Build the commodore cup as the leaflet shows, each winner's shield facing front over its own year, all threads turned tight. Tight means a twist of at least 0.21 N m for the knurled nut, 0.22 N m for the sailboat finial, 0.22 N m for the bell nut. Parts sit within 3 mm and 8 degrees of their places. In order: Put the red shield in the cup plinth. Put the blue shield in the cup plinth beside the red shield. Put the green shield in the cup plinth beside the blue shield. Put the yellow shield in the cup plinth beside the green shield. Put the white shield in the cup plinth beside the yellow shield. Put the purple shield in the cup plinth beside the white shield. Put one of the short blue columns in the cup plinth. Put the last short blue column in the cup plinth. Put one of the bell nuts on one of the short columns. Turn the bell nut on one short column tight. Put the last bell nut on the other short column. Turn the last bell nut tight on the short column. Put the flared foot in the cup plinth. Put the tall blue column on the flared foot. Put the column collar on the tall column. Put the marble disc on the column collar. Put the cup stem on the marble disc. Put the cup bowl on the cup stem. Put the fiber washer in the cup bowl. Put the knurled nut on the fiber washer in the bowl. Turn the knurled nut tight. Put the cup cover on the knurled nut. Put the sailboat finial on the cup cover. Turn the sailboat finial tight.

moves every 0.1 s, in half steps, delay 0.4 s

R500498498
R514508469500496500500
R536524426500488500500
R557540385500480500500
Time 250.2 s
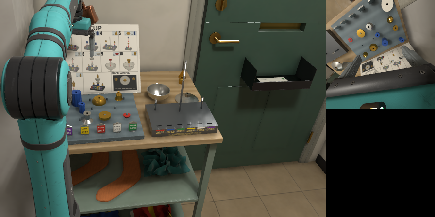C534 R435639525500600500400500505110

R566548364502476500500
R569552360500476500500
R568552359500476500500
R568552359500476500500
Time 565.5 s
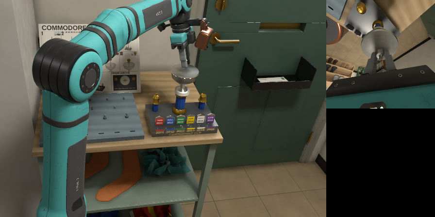C534 R536644527524597491538499593021

hold
R499496498
R499478498
R499446498
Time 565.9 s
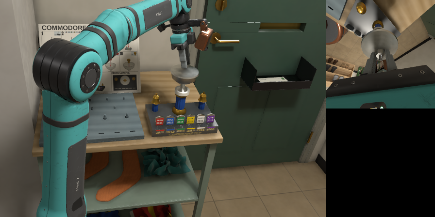C534 R536644527524597490538500593035

R498424512501500502503
R500424537502500504500
R505444576503500507500
R509470617504500509500
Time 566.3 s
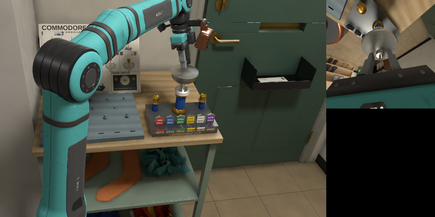C534 R536641527524597490538500593035

R511492647505500511504
R512512660505500511500
R509534654505500513500
R511558643505502513500
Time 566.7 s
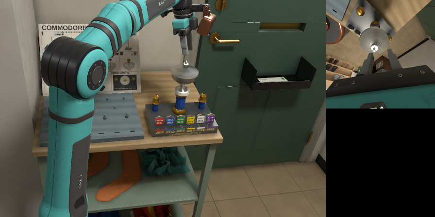C534 R537631537521597492538500592038

R508584629507502512500
R508606618506500510500
R504622609506500510500
R506630606507500512500
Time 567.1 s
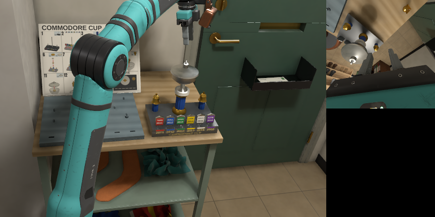C534 R539635563514599494538500592042

R506634604505500513500
R506632602505500513500
R506626591505500511500
R504612572505502507500
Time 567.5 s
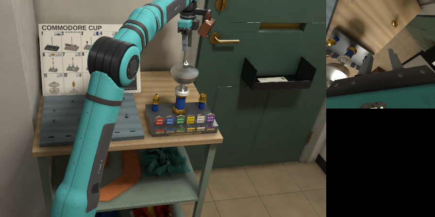C534 R541651580509600496539500592042

R502582547504502505500
R499544524
R499516509
R498500501
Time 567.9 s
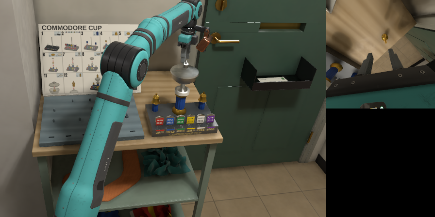C534 R542676598501600499539501592042

hold
hold
R496508495
R495520493
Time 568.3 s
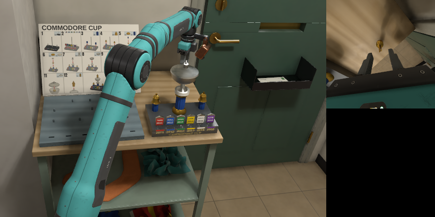C534 R542682601500600500539500592042

R495540493500502500500
R496552495
R497564497
R498568496
R499570498
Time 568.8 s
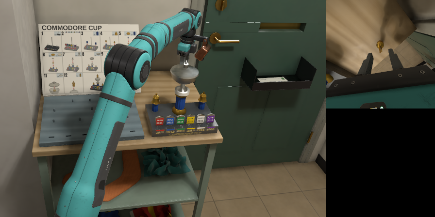C534 R542685601500600500540500592042

R499566498
R497548499
R497528499
hold
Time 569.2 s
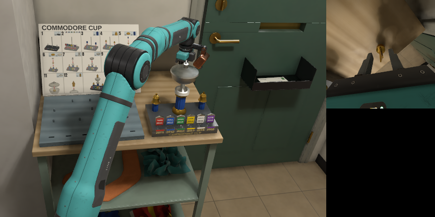C534 R542696600500600500540500592042

hold
R499498498
R499498498500500500460
R499496498500500500460
